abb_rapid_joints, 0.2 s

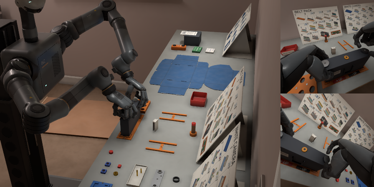R joints 56 61 -65 134 38 -92 94, 510 -105 937, 0 0 -100, 98 -20 0, 19, tips 17 22 107, 26 70 109, 6 44 73, -13 40 66. L joints 102 71 -111 117 -124 24 -78, 516 49 918, -1 -50 -86, -100 3 -1, 34, tips 17 -19 124, 26 -70 124, 6 -69 124, -14 -43 56. Torso joints 611. Base. Camera 929 -1413 1789, -23 85 -47, 97 24 -3
T_ROB_R: MoveAbsJ [56.2,61.4,-64.7,134.1,38.3,-91.8,93.6], vmax, fine, tool0;
T_ROB_R: g_MoveTo 18.7;
T_ROB_R: Set_thumb [17.1,21.7,107.4];
T_ROB_R: Set_index [26.1,69.7,108.8];
T_ROB_R: Set_middle [5.6,44.2,72.8];
T_ROB_R: Set_ring [-13.1,39.9,65.5];
T_ROB_L: MoveAbsJ [101.7,71.1,-110.5,117.4,-124.5,24.4,-77.7], vmax, fine, tool0;
T_ROB_L: g_MoveTo 33.8;
T_ROB_L: Set_thumb [16.8,-19.2,123.5];
T_ROB_L: Set_index [25.6,-69.5,124.5];
T_ROB_L: Set_middle [5.6,-69.4,124.2];
T_ROB_L: Set_ring [-13.6,-43.0,56.3];
Set_torso [610.6];
Set_base [0.0,0.0,0.0];

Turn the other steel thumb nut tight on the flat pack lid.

T_ROB_R: MoveAbsJ [54.8,65.6,-63.5,135.1,39.4,-82.4,83.2], vmax, fine, tool0;
T_ROB_R: g_MoveTo 17.6;
T_ROB_R: Set_thumb [17.3,21.7,107.4];
T_ROB_R: Set_index [26.5,69.8,108.8];
T_ROB_R: Set_middle [5.6,43.3,74.3];
T_ROB_R: Set_ring [-13.3,39.9,65.9];
T_ROB_L: MoveAbsJ [101.5,70.9,-110.4,117.4,-124.8,24.6,-77.3], vmax, fine, tool0;
T_ROB_L: g_MoveTo 18.9;
T_ROB_L: Set_thumb [20.4,-51.5,114.4];
T_ROB_L: Set_index [24.6,-54.6,120.3];
T_ROB_L: Set_middle [5.6,-52.7,117.3];
T_ROB_L: Set_ring [-13.4,-42.5,56.6];
